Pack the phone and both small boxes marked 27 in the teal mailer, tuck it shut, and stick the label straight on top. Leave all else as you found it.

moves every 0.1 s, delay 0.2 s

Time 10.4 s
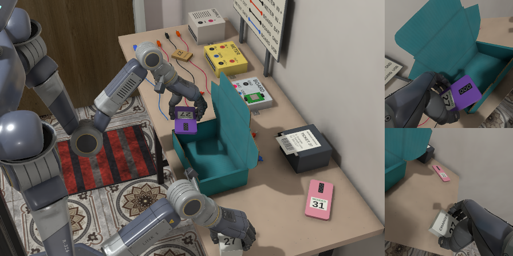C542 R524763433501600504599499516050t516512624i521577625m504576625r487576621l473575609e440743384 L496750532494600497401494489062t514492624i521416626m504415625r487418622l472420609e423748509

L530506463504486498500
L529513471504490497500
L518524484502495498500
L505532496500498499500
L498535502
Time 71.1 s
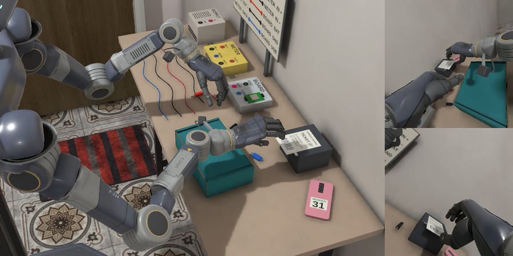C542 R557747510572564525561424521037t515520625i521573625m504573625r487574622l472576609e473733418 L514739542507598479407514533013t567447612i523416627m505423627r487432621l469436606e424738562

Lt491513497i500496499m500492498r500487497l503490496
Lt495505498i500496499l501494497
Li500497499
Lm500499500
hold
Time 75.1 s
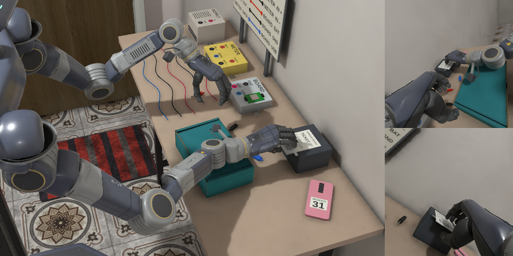C542 R568758513572564525561424521032t515523624i521570625m504570625r487571622l472573609e475730428 L514739542507598479407514533055t515487625i521418625m504417625r488416621l473415609e424738562

Rt500503500i500495500r500495500l500495500
Rt500503500i500495500m500495500r500495500l500495500
Rt500503500i500495500m500495500r500494500l500494500
Rt500504500i500495500m500495500r500495500l500494500
Ri500495500m500495500r500494500l500494500
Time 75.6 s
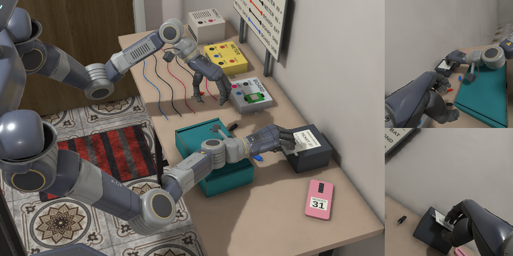C542 R568758513572564525561424521020t515528624i521563625m504564625r487563622l472565609e475730428 L514739542507598479407514533057t515489625i521417625m504417625r488416621l473415609e424738562

Rt500504500i500495500m500495500r500494500l501494500
Rt500504500i500495500m500495500r500494500l501494500
Rt500504500i500494500m500495500
Rt500505500i500499500m500500499
Rt500502500i500499499m500499499r500498500l500498500
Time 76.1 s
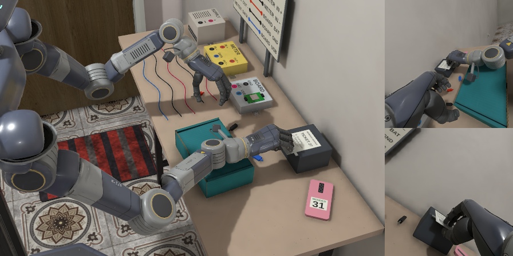C542 R568758513572564525561424521008t515533624i521555626m504556625r487553622l473555609e475730428 L514739542507598479407514533057t515489625i521417625m504417625r488416621l473415609e424738562

Rt500506498i500495498m500498499r500496500l500497500
Rt500508497i500493497m500497499r500498499
Ri500494498r501498499
Rr501497499l500498500
Ri499494498m500497499r501498499
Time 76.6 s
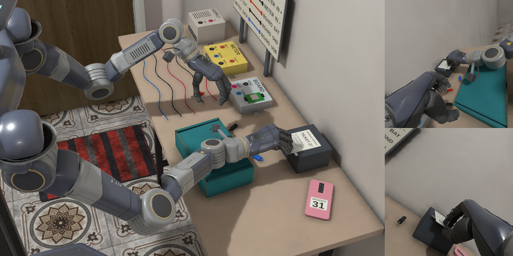C542 R568758513573564524561423521006t515533625i521554626m504554625r487551622l473551610e475730428 L514739542507598479407514533057t515489625i521417625m504417625r488416621l473415609e424738562

Rt500507498
Rt501508498i499493498r500497499
Rt501509498m501496499r500498499
Rt501510497i499492497
hold
hold
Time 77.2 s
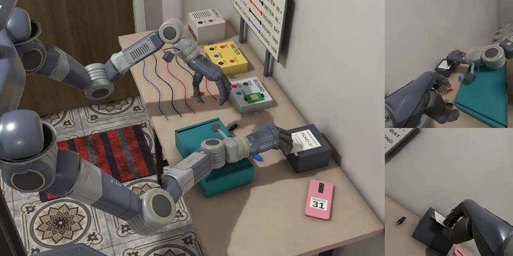C542 R568757513573564524560423521002t515536624i521552626m504554625r487551622l473549609e475730428 L514739542507598479407514533057t515489625i521417625m504417625r488416621l473415609e424738562

hold
hold
R497491499 Lt500495500i500505500m500505500r500505500l500504500
R492480498
R479474495503498497500e497504479 L499499499i500505500m500505500r500505500l500504500
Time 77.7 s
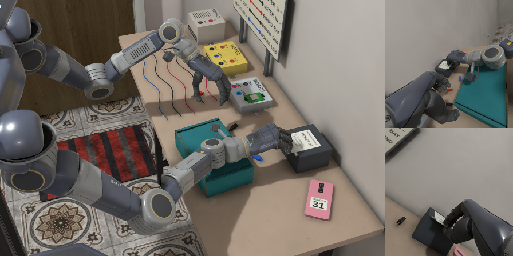C542 R568757513573564524560423521000t515538623i521552626m504553625r487551622l473549609e475730428 L514739542507598479407514533057t515489625i521417625m504417625r488416621l473415609e424738562

R465474491506495493500i500493497m500497498e490511471 Lt500496500i500505500m500505500r500505500l500504500
R457484489507494491500e480519470 Lt500496500i500505500m500505500r500505500l500504500
R452494490507494490500e474523473 Lt500496500i500505500m500505500r500505500l500504500
R450499492507494489500e471522477 Lt500496500i500505500m500505500r500505500l500504500
R450499493507494488500e472519481 Lt500496500i500505500m500505500r500505500l500504500
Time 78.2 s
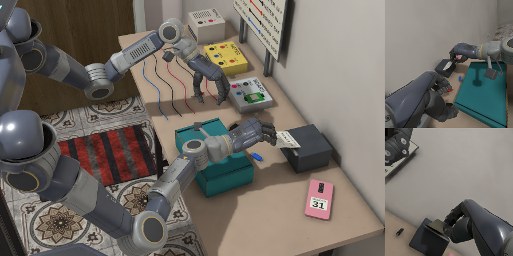C542 R552746510577554534551416518000t515539623i521550625m504552624r488549621l473549609e471735416 L513739542507598479407514533042t515482625i521426625m504425625r488424621l473422609e424738562

R449497496507496487500e475515486 Lt500496500i500505500m500505500r500505500l500504500
R449495499506498485500 Lt500495500i500505500m500505500r500505500l500504500
R449492503504501485500 Lt500495500i500505500m500505500r500505500l500505500
R451492505503504486500 Lt500495500i500505500m500505500r500505500l500505500
R459496504502504490500 Lt500495500i500505500m500505500r500505500l500505500
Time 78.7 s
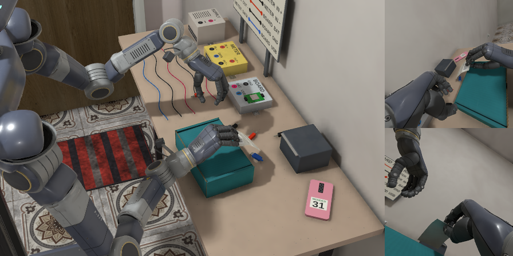C542 R526743508585530544528405511000t515539623i521550625m504552624r488549621l473549609e456745406 L514739542507598479407514533028t515476625i521433625m504433625r488432621l472428609e424737562

R468501502501502494500 Lt500495500i500505500m500505500r500505500l500505500
R482502500 Lt500495500i500506500m500505500r500505500l500505500
R493501500 Lt500495500i500506500m500505500r500505500l500506500
R499500499500501500500 Lt500495500i500506500m500505500r500505500l500506500
Lt500495500i500506500m500505500r500505500l500506500
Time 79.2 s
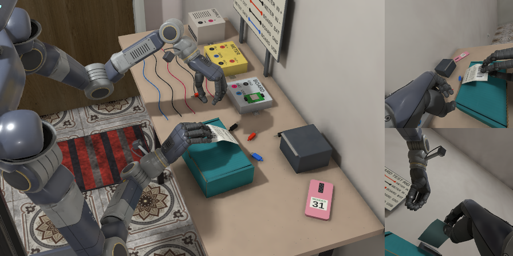C542 R509742509590518541516402507000t515539623i522550625m504552624r488549621l473549609e449750409 L514739542507598479407514533013t515469625i521441626m504440625r488440621l472436609e424737562

Lt499494500i500506500m500505500r500505500l500506500
Lt499494500m500505500r500505500l501506500
Lt500494500r500504500
Rt500505498i499495498 L499499499t500497499i500502499m500501499
Lt501493498i500504499m500502499
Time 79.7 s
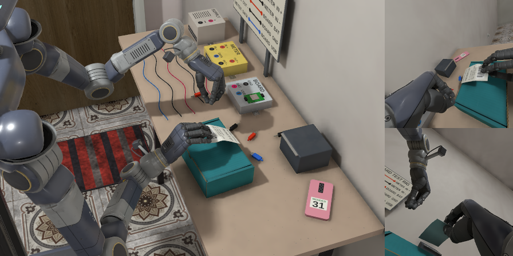C542 R509742509590518540516402507000t515539623i522550625m504552624r488549621l473549609e448750409 L514739542507598479407514533000t515461625i521449626m504448626r488447622l472445610e424737562

Lt501490497i500506498m500503499
Lt501495499i500503499m500502500
Lm500501500
Lt500498499i499502499
Li499503499
Lt501497499
Lt501496499
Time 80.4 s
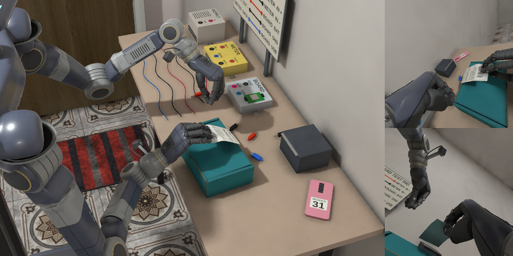C542 R509742509590518540516402507000t515539623i521550625m504551624r488549621l473549609e448750409 L514739542507598479407514533000t515459625i521449626m504450625r488449622l473447609e424737562

hold
hold
hold
hold
Lt501497499
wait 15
R497508499502499500500t500505499i499494498m500496498 L502502486
R494515497503499501500 L506506472
R493516496501500503500 L509508461
R494514496499500505500 L511510457e508502488
R495512497497500507500 L511514457e507502488
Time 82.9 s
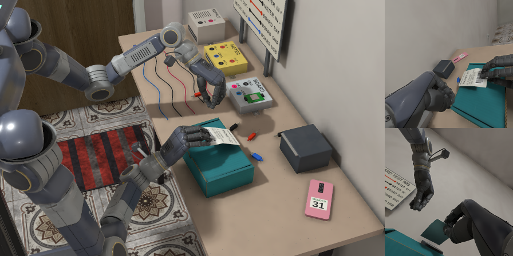C542 R508746509589517541517402505000t515538623i521550625m504551624r488549621l473549609e448751409 L515741536507598479407514533000t515459624i521449626m504450625r488449622l473447609e425738560

R495510498497499508500 L510519461
R495508498497499508500 L506523472
R497505498497500507500 L503524484
R498502499498500504500 L501519493
L500513498
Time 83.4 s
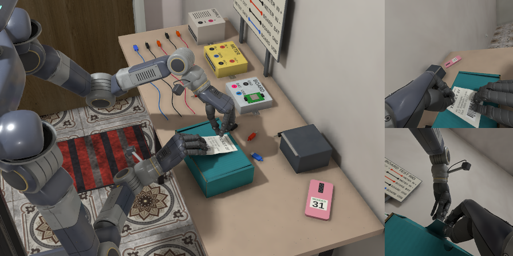C542 R506753507586530541529405509000t515538623i520549625m504550624r488549621l473549609e444752406 L521750515507598479407514533000t515459624i521449626m504450625r488449622l473447609e428740553

L499511499
Rt500505499i500496498m500498499 L499510500
R499499500t500502500i500499500m500499500 L499509500t501493498i500505498m500501500
Rt500499500i500501500m500501500r500501500l500501500 Lt501490496i499507497m500502499
Rt500498499i500503500m500503500r500503500l500503500 Lt501489496
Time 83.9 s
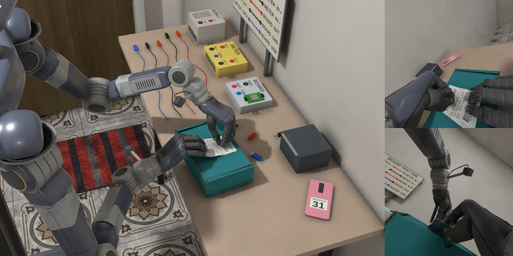C542 R505753507585534540533406511000t515538624i521549625m504550624r488549621l473549609e443752406 L522757513508597479407515533000t515458624i521449626m504450625r488449622l473447609e425743551

Rt500497500i500505501m500504500r500504500l500504500
Rt500496500i500505500m500505500r500505500l499505500
Rt500493500i500510500m500508501r500511500l500514501
Rt500492501m500507501r500509500l500512500
Rt500493500m500506501r500507501
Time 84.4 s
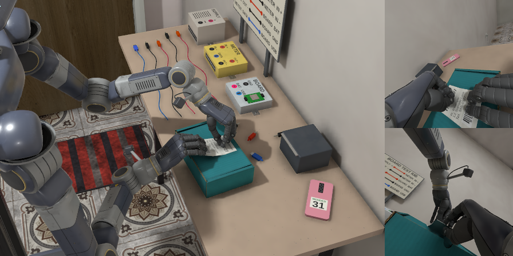C542 R505753507585534540532406511005t515535624i521554626m504554624r488553621l472553609e443752406 L522757513508597479407515533000t515457624i521449626m504451624r488450621l473447609e425743551

Rt500495501r500503501
hold
R498499499
R496499498t501499500
R495498498t501500500
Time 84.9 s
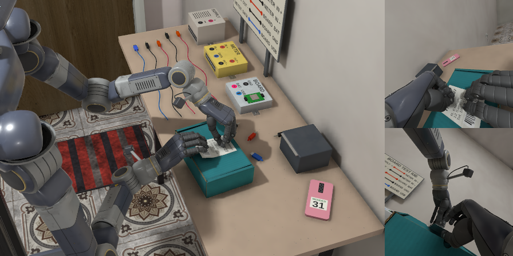C542 R505753507585534540532406511021t515526624i521562625m504562625r488562622l472564609e443752406 L522757513509597479407515533000t514457624i521449626m504451624r488450621l473447609e425743551

R494498498t500501499
R493498498
R492497498t499503499
R491497498
R492497498t499504499
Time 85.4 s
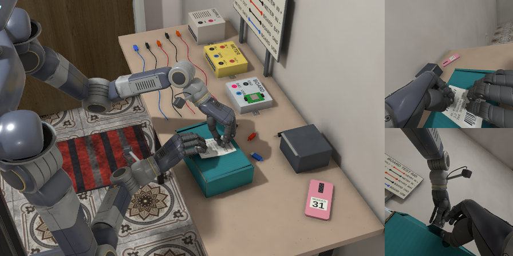C542 R504753506585534540532406511022t516525625i521562625m504562625r488562622l472564609e443752405 L522757513508597479407515533000t515457624i521449626m504452623r488451620l473447609e425743551

hold
Rt499504499
hold
hold
R489500495498500503500t500502500
